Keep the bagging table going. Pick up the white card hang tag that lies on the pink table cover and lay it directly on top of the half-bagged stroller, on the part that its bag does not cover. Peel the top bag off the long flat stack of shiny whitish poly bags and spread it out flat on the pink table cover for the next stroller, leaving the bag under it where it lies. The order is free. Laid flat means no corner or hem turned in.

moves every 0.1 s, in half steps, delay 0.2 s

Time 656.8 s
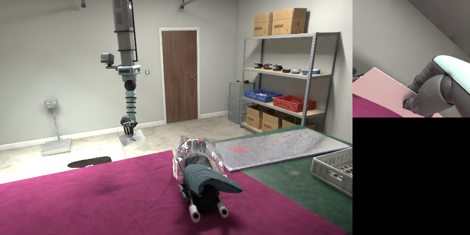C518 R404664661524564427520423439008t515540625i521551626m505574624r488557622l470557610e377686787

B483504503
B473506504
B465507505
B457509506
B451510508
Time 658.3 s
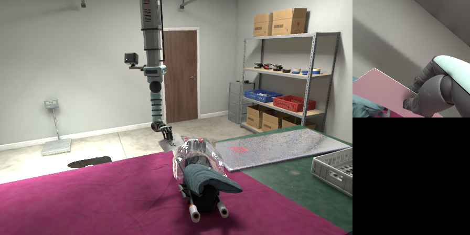C518 R484664629530564429525423441008t514540625i521551626m505574624r488557622l470557610e444686755

B453510507
B459509506
B467507505
B475505504
B484503502
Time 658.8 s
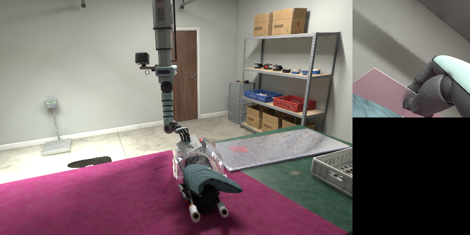C518 R513664619531564430527423441008t514540625i521551626m505574624r488557622l470557610e471686743

B493502501
hold
hold
hold
hold
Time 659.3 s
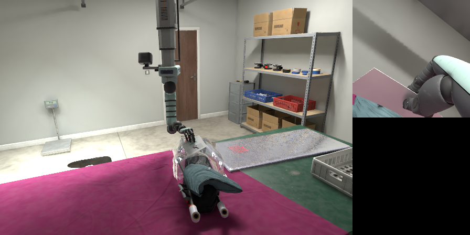C518 R519664617532564430527423442008t514540625i521551626m505574624r488557622l470557610e479686740

R511502465496506498500
R522504428494514498500
R533502407492518497500
R532504403490520497500
R532510403490520499500
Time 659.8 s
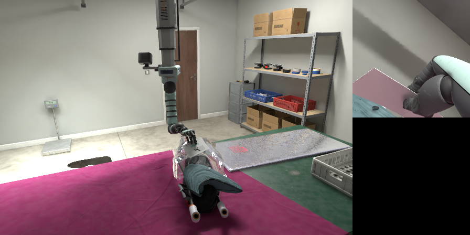C518 R523665607528562427522421442008t514540625i521551626m505574624r488557622l470557610e481685735

R531518407492520499500
R522540428498516498500
R514562453504510500500
R504564480506506502500
R502548496506502502500
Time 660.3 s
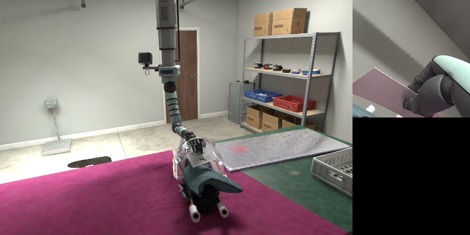C518 R530672583517558420512418444008t514540625i521551626m505574624r488557622l470557610e491677718

R500536502506500502500
R498528502504500502500
R498524502504502502500
R498522502
R500512500502500500500
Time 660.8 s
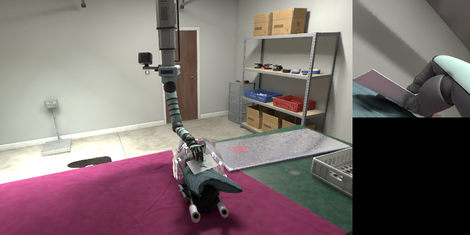C518 R530683582515562423512421440008t515540625i521551626m505574624r488557622l470557610e492675717

R500504500
hold
hold
R500498498508500501500t501509497i500495498m500502501r500503500l499504500
R502494496516500503500t500488502i501516503m500511502r499516502l497515501
R502492496518500503500t500464501i503536502m500520501r497530502l494531499
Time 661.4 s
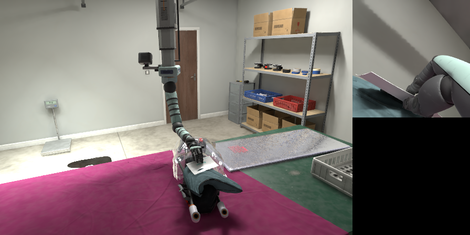C518 R530686582514563423512422438008t515540625i521551626m505574624r488557622l470557610e492676717

R502494496520500504500t501456500i504544499m500521500r497533500l493533497
R500494496520500504500i503533497l496520497
R500500496520500504500t500473497r499513498l498509497
R500502496518500505500t499483496r499508498l499504498
R501496492518500503500t499494498
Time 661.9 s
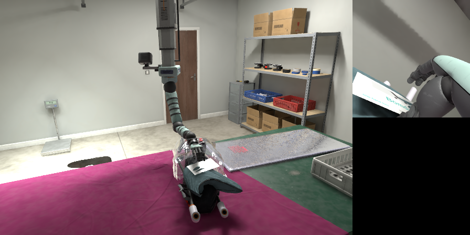C518 R530684582512575435514434426075t516505626i525593627m505596625r485591623l462592608e494673713

R501496492518500503500t500502500l500502500
R500496498516500503500t500505501l500499501
R494494527512500503500l500501500
R488490555508500501500l500501500
R486484579506500502500
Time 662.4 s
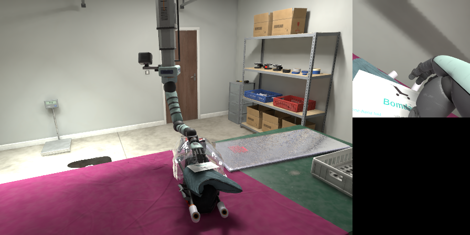C518 R530684581510586449516448416090t515493624i525598626m505598625r485599621l462596606e495669707

R485468587
R485454589
R483444588498500500500t500501500
R485438585
R487438583498500500500
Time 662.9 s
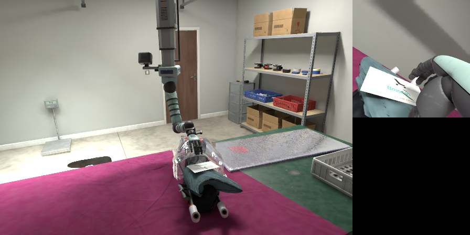C518 R526677602509588453516452414088t515495624i525598626m505598625r485599621l462596606e493678721

R486444573498500500500
R489454559498500500500
R495474533
R499492510
hold
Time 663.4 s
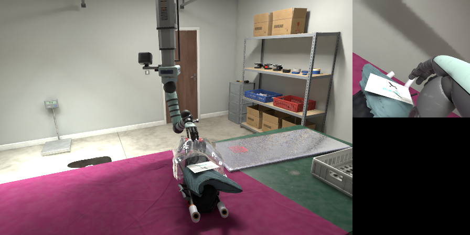C518 R522662623509586451516450415087t515496624i525598626m505598625r485599621l461596606e494681730

hold
hold
B498498501
B495495501
B491491502
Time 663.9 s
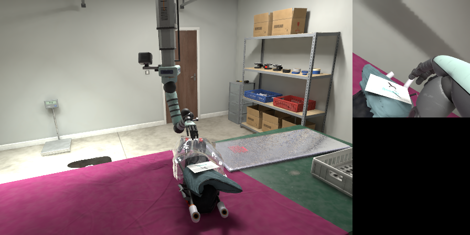C518 R522661624509587451516450415087t515496624i525598626m505598625r485599621l461596606e495681729

B487487504
B483483505
B479479505
B476476506
B473473507
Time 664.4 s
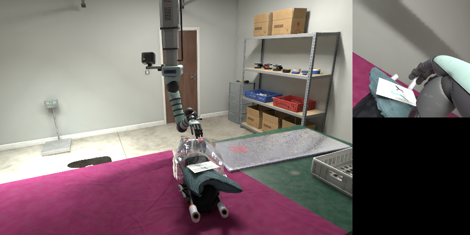C518 R532661630510587451517450415087t515496624i525598626m505598625r485599621l461596606e502681734

B470469508
B467466509
B464464510
B461461511
B459459511
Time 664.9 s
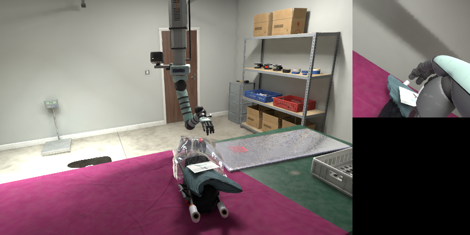C518 R555661646511587451520450416087t515496624i525598626m505598625r485599621l461596606e521681748

B457456512
B455454512
B453453513
B452452513
B451450513
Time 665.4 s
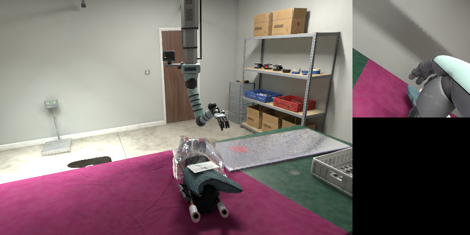C518 R587661669513587452524450417087t515496624i525598626m505598625r485599621l461596606e548681769

B450449513
B449449514
B449449514
B449448514
B449448514
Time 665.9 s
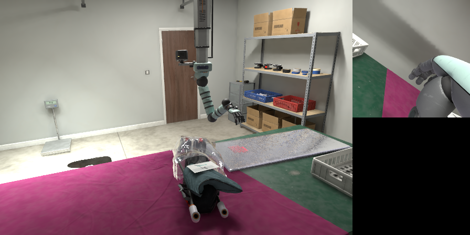C518 R624661698516587452528450418087t515496624i525598626m505598625r485599621l461596606e579681796

B450449513
B450450513
B451451513
B453453513
B455455512
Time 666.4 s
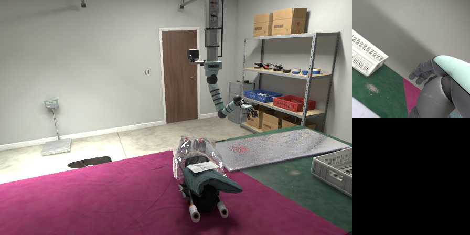C518 R659661730518587453532450420087t515496624i525598626m505598625r485599621l461596606e610681825

B457456512
B459458511
B461461511
B463464510
B466466509
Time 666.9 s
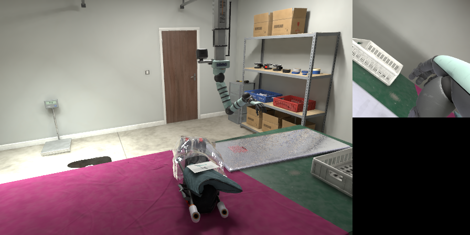C518 R689661759520587454536450421087t515496624i525598626m505598625r485599621l461596606e635681852

B470469508
B473472507
B476476506
B479479506
B483483505
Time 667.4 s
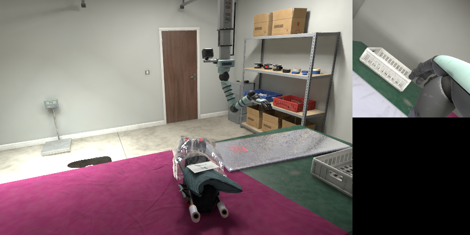C518 R709661780522587455538450422087t515496624i525598626m505598625r485599621l461596606e653681873

B486487504
B490490503
B494494501
hold
hold
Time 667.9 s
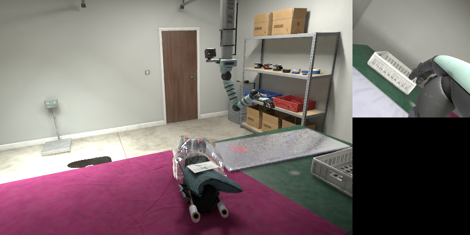C518 R718661790523587455540450423087t515496624i525598626m505598625r485599621l461596606e661681883

hold
hold
hold
R492530505506502502500
R487560507512506505500
R481576510515508507500
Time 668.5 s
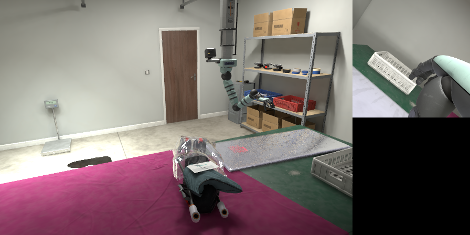C518 R718661790523587455540450423087t515496624i525598626m505598625r485599621l461596606e662681883

R483582509517508507500
R479588512517510507500
R479586512517510507500
R481584512517508507500
R479586510517508507500
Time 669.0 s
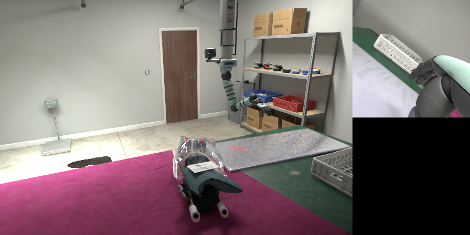C518 R713681793515593466536463414087t515496624i525598626m505598625r485599621l461597606e657684889

R479586510517508507500
R481582510517508507500
R483572509514508505500
R487558507512506505500
R490534505
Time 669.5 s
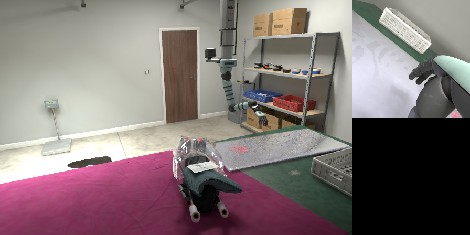C518 R707705796507598481531480407087t515496624i525598626m505598625r485599621l461597606e652686893

hold
hold
hold
hold
hold
R503528490506502502500
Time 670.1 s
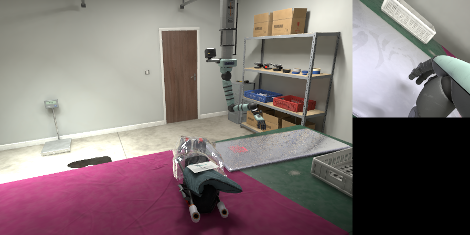C518 R704713798504599486528486405087t515496624i525598626m505598625r485599621l461597606e651686894

R504556480510504503500
R502564478508502501500
R501564486506502502500
R499554492504502502500
R504538494502500500500
